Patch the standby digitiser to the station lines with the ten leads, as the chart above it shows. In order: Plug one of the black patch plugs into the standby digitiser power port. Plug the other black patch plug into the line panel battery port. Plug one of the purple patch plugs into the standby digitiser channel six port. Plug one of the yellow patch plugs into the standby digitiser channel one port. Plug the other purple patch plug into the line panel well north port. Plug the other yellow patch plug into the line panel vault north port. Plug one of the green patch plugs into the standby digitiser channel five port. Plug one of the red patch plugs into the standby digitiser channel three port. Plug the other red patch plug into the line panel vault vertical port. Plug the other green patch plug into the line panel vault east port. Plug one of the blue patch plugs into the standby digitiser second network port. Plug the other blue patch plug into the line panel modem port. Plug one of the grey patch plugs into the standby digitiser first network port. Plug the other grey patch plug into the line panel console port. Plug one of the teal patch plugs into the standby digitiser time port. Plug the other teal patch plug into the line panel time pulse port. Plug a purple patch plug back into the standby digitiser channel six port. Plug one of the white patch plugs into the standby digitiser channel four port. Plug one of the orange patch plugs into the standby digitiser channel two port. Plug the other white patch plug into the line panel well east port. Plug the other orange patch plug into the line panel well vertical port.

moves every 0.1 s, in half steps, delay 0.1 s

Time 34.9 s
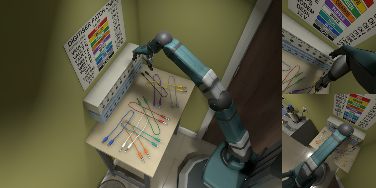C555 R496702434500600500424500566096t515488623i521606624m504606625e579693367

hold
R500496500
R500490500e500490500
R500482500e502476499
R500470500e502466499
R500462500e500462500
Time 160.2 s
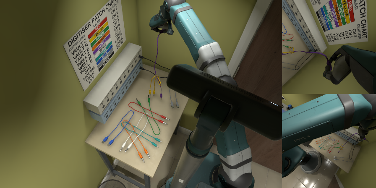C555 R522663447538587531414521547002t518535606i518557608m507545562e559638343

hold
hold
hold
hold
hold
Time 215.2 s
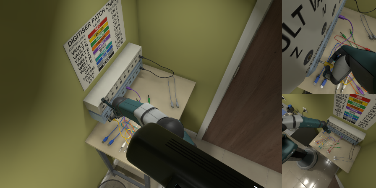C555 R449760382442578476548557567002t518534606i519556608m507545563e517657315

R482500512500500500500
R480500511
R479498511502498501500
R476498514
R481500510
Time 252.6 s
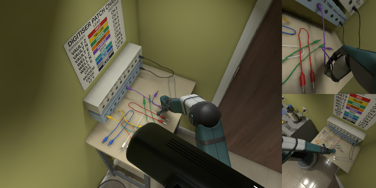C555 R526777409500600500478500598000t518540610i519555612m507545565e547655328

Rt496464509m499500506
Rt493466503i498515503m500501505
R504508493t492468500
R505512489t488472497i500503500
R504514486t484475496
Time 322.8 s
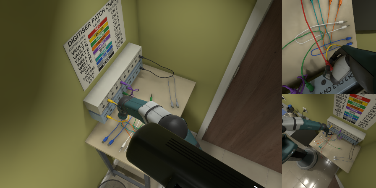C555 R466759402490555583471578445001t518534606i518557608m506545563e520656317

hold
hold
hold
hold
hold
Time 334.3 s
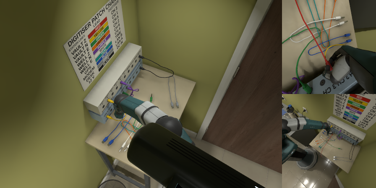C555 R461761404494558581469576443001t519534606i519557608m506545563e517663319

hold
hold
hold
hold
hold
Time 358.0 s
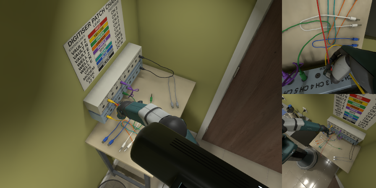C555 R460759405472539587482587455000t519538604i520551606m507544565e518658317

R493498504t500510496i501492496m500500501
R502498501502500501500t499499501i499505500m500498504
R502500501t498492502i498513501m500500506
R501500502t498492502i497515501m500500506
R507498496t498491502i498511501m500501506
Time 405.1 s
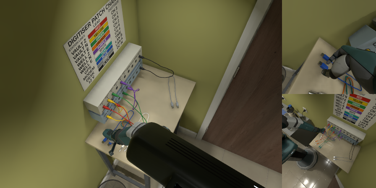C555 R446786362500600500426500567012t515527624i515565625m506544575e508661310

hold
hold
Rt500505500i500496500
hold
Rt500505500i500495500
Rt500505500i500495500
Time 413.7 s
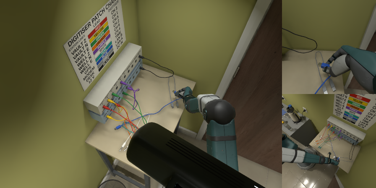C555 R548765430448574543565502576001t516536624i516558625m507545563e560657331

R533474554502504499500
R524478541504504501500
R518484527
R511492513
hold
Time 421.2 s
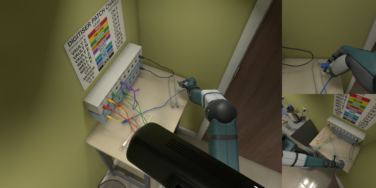C555 R555759441450573546568500573001t516536624i517558625m507545563e563660333

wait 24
Rt504527488i505470484
hold
hold
hold
hold
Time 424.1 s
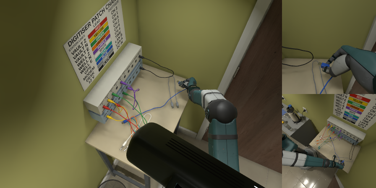C555 R555759441450573546568500573001t517535624i516558625m507545562e563660333

hold
hold
R496484493
R489466485500498500500
R482442475
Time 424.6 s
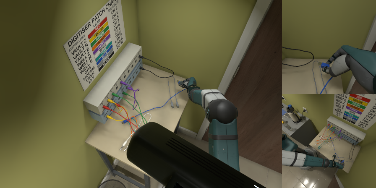C555 R554757440450573546568500574001t517535624i516558625m507545562e563658332

R475426469500496500500
R466420471500494500500
R458422479500492500500
R447426490502492501500
R438432500502490501500
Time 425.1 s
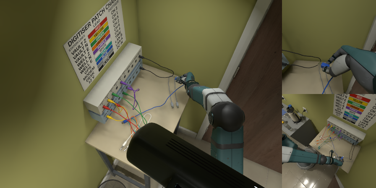C555 R546737433448573544564499577001t518535624i516558625m507545562e560644321

R431442511502488501500
R429448521502488501500
R430456529502490501500t501527488
R433460534504490501500
R440462540504492501500
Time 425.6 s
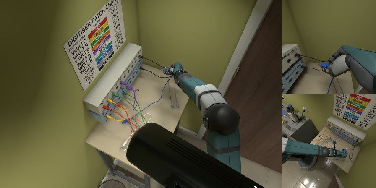C555 R525721439443572540555497583001t517535624i516558625m507545562e553642318

R450462543504494501500
R463464546504496501500
R477464550506498502500
R495468550506500502500
R510472550506502502500
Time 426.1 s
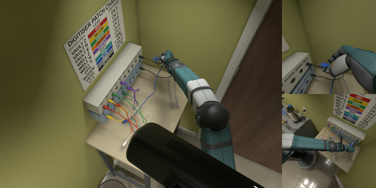C555 R517711453441570541552495585001t517535624i516558625m507545562e550649324

R519476546504504501500
R522480543504504501500
R518484534504504501500
R515488522
hold
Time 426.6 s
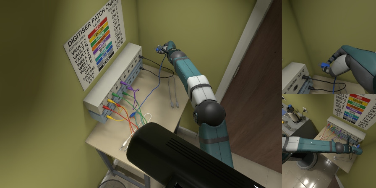C555 R521707463442568544555493583001t517535624i516558625m507545562e551655329

R503496503502500501500
R502498501
hold
hold
hold
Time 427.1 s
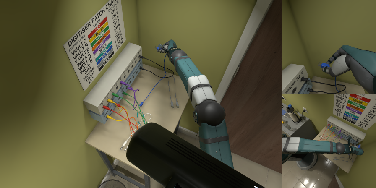C555 R521706464442568545555493583001t517535624i516558625m507545562e551656330

hold
hold
hold
hold
R515498491500502500500
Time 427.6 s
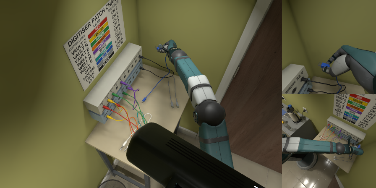C555 R521706463442568545555492583001t517535624i516558625m507545562e551656330

R532498481500504500500
R551496470498506499500t500527488
R565496463496508499500
R573502457496510499500
R572510453496510501500
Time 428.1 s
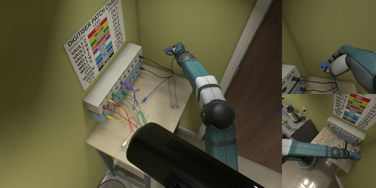C555 R534705457445569547560493580001t516535624i516558625m507545562e555649325

R564528451494510500500
R555546448494508498500
R542564449494506498500
R527578453
R515588456496502499500
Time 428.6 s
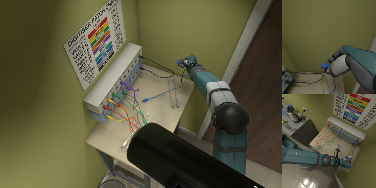C555 R549717443448571548566497575001t515535624i516558625m507545562e561641317

R504594460494500500500
R497596462
R494590466496500499500t504527488
R495572472
R497550481498500499500
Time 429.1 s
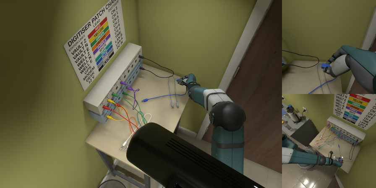C555 R549743432448573545566499575001t514535624i516558625m507545562e561645321

R499526489
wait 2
R500498500500500500500
hold
R500500500
hold
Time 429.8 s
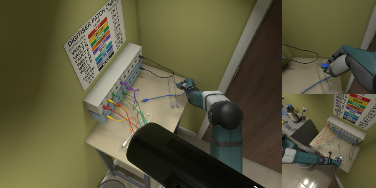C555 R549747430448573545565500576001t514535624i516558625m507545562e561647323

hold
R498500501
hold
R500500500
hold
Rt505527488
R502500501 B500500501
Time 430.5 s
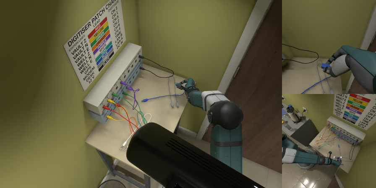C555 R549748430448573545565500576001t514535624i516558625m507545562e561647323

R504500499 B500500503
R508500500500502500500 B500500507
R513498499 B500500510
R516500500500502500500 B500500513
R523500500500504500500 B500500515
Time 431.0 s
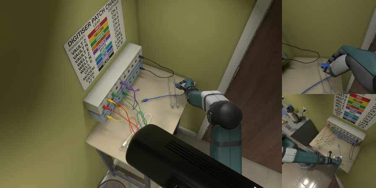C555 R547747430448573545565500576001t515535624i516558625m507545562e559647324

R529500501500504500500 B500500518
R535500501500506500500 B500500520
R541500500500508500500 B500500521
R547500502500508500500 B500500521
R551500501500508500500 B500500522
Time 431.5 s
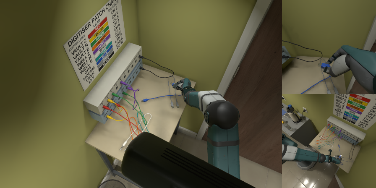C555 R543748430447573544563500577001t515535624i516558625m507545562e558647324

R553500501500508500500 B500500522
R553500501501508498500 B500500521
R553500501501508498500 B500500520
R553500501500510500500 B500500519
R549500502500508500500 B500500517
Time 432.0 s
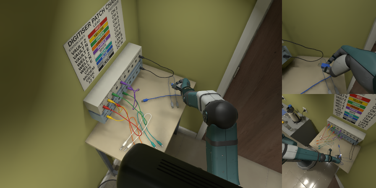C555 R542748430447573544563499578001t515535624i516558625m507545562e557647324

R545500501500508500500 B500500514
R543500503500508500500 B500500511
R539500502500506500500 B500500508
R529500501500504500500 B500500505
R523498500500504500500
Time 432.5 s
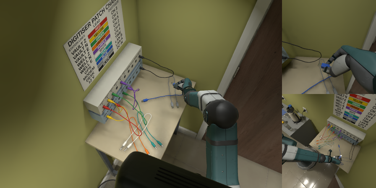C555 R545748430448573545565499576001t515535624i516558625m507545562e557646324

R518498501
R515500500500502500500
R508500500
R504500501
hold
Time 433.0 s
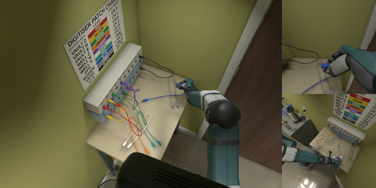C555 R548747430449573546566499575001t515535624i516558625m507545562e558646324

hold
hold
R485502509500498500500
R468506519498496501500
R447512530496492501500
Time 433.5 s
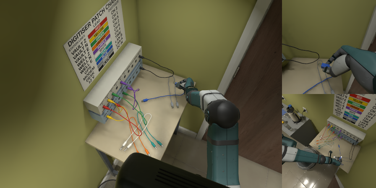C555 R546748432449573545565499576001t515535624i516558625m507545562e558647325

R432512538496490501500
R423514542496490501500
R422514544498490501500
R422514544498490501500
R425514543498490501500
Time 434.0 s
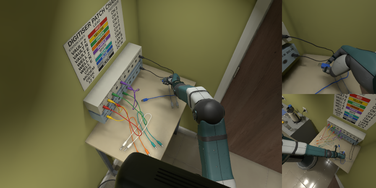C555 R527752442444574537558503581001t515535624i516558625m507545562e551655331

R429512542498492501500t505527488
R433510543498492501500
R436510541498492499500
R440510540500492500500
R444508539500494500500
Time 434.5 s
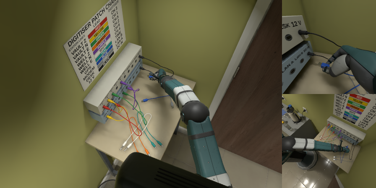C555 R506756455441575529550506586001t517535624i516557625m507545562e542672339

R451508537500494500500
R461506529
R474502520502498501500
R489500510
hold
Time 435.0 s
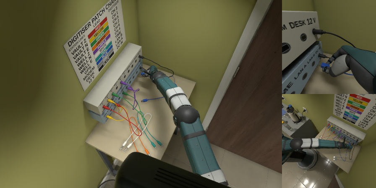C555 R497757462440575527547506588001t518535624i516557625m507545562e538683342

R500500500
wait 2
R487502501508496500500
R476504504515494500500t502528488
R478504505510496501500
R486500505504498501500
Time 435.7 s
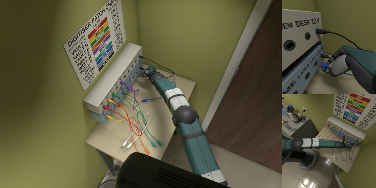C555 R494758462439574530545501589001t518535624i516557625m507545562e537685342

R493500504502498501500
R493500504
hold
R496498501
hold
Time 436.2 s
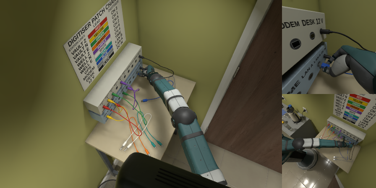C555 R492758463439573531544500590001t517535624i516557625m507545562e536687342

hold
R495500503
hold
R495500503
hold
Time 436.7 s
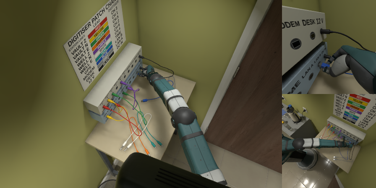C555 R492758464439573531544500590001t516535624i516557625m507545562e536688342

hold
R496498501
hold
R496494501492500500500
R495490503488502499500
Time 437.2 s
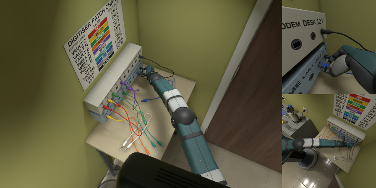C555 R492758464439573531544499590001t516535624i516557625m507545562e536688342

R488492505492500500500
R482496508
R479496509500498500500
R475498510500498500500
hold
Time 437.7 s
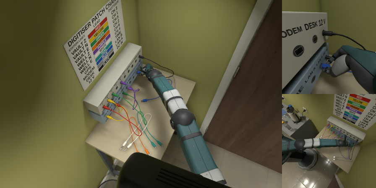C555 R490756465439575526544505589001t514535624i516557625m507545562e535693343

R481502503t506529487i506472486
R485500502502498501500
hold
hold
R494500500500500500500t505522491i504478490
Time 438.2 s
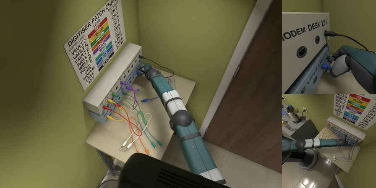C555 R489756465439575526544505590001t512536624i516557625m507545562e535695343

R501500498t502508498i501492498
R501500498t500499500i500501500
R500498500t499497500i499503500
R504492499500500500500t499495500i499504500
R512486495500502500500t501494500i499506500m500499505
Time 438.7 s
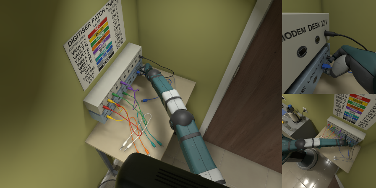C555 R489756465439575526544505590005t512533624i516561625m507545562e535693343

R528474487500504500500t503495500i500504500m500499504
R542468482500504500500t503498501m500499508
R544464480500504500500m500500505
R538470481500504500500t501500500m500500503
R522480487m500500502
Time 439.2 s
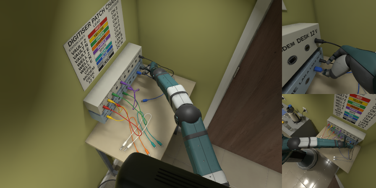C555 R499748461440575528547505588011t514528625i516565625m507544570e539679341

Rm500500502
hold
Rm499500502
R497500497496500499500m499500502
R484496481482500499500
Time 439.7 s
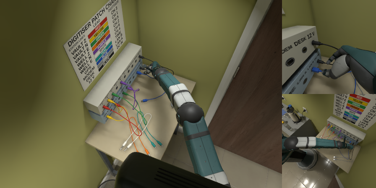C555 R500747460440575528548506588011t515528624i516565625m506543573e540675339

R466494464466500497500
R449494443456498495500m500500501
R436502428453496492500
R438508428463494492500
R445514434477492494500
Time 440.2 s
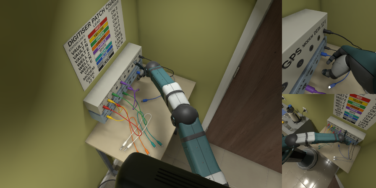C555 R488747445444583500548532582011t515528624i516565625m506543574e535675338

R458512448486494496500
R472508464492496498500
R484506481496496499500
hold
hold
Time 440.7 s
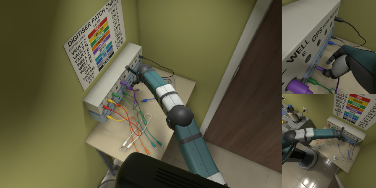C555 R480749435446584490545538581011t515528624i516565625m506543574e530672335

hold
hold
hold
R502500501
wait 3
R490516497500498500500
R479532494500496500500
R479534494
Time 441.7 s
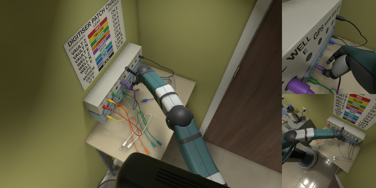C555 R479752435446584489544539581011t515528624i516565625m506543574e529673335

R485524496500498500500
R493512496
hold
R500500500
R500500500
Rt500504500i500495500
hold
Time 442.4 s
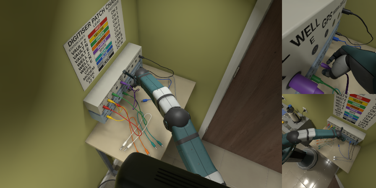C555 R476756434446584489543539582011t515528624i516565625m506543574e528677336

Rt500504500i500495500
Rt500504500i500495500
Ri500495500
Rt500504500i500499499
Rt500504499i501493498
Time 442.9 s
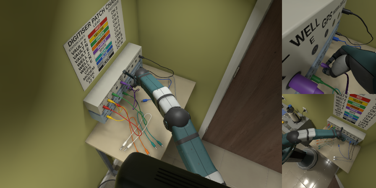C555 R476756434446584489543539582003t515533624i516559626m506543574e528677336

Rt501516494i503482493m500500497
Rt503526489i505472487
Rt503529487i506470485m500500497
Rm500500497
Rm500500497
Rm500500497
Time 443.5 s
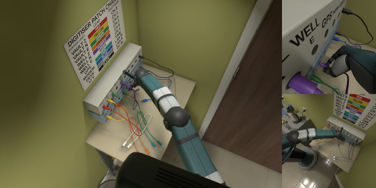C555 R476756434446584489543539582000t515535624i516557625m506544570e528677336

Rm500500497
R498500499
R493500504t503528487m500500497
R486500507500498500500
R481498510m500500497
R477500510
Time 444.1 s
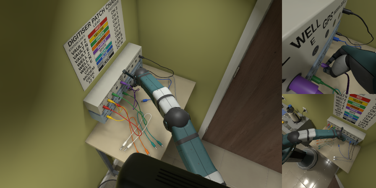C555 R476756434447584488543539582000t514535624i516557625m506544566e527679337

R480500507502498501500
R484500504t507528487m500501498
hold
hold
R484500504
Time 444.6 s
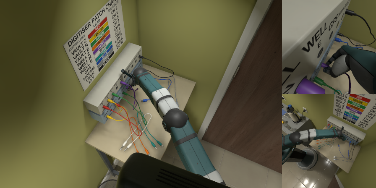C555 R474756435447584488542539582001t514535623i516557625m506545563e526681337

R482498506
R482498506t505528488
hold
R484500504502498501500
R484500504
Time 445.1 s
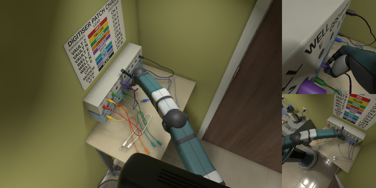C555 R474756435447584487542539582001t512535623i516557625m506545563e526683337

hold
R491500502502500501500
R496500499
R499500498
R501500496
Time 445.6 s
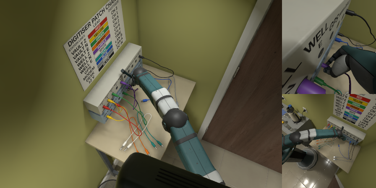C555 R474756435447584488542539582001t513535623i516557625m506545563e526681337

R501500496500500500500
hold
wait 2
R501498496t503528488i506470485
R505498495
hold
